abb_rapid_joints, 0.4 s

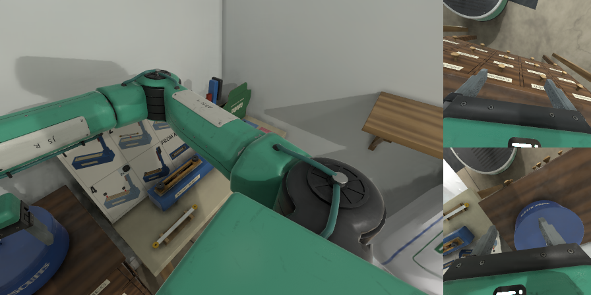R joints 90 17 -82 106 -88 98 -69, 498 20 230, 0 -1 -100, 38 92 -1, 80. L joints 6 86 -10 131 84 -90 41, 395 422 148, 0 0 -100, 0 100 0, 110. Torso joints 631. Base. Head -56 43. Camera 110 -66 629, 40 -61 -68, -83 -56 1
T_ROB_R: MoveAbsJ [90.0,16.9,-82.4,105.5,-88.4,97.6,-68.9], vmax, fine, tool0;
T_ROB_R: g_MoveTo 80.3;
T_ROB_L: MoveAbsJ [6.5,85.7,-10.0,130.6,84.3,-89.8,41.1], vmax, fine, tool0;
T_ROB_L: g_MoveTo 110.0;
Set_torso [631.4];
Set_base [0.0,0.0,0.0];
Set_head [-56.1,42.7];

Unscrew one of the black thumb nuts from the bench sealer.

T_ROB_R: MoveAbsJ [88.5,25.6,-82.8,111.5,-89.0,96.7,-31.4], vmax, fine, tool0;
T_ROB_R: g_MoveTo 55.3;
T_ROB_L: MoveAbsJ [6.5,86.0,-10.4,130.5,84.3,-89.4,41.1], vmax, fine, tool0;
Set_torso [632.4];
Set_head [-56.0,42.7];
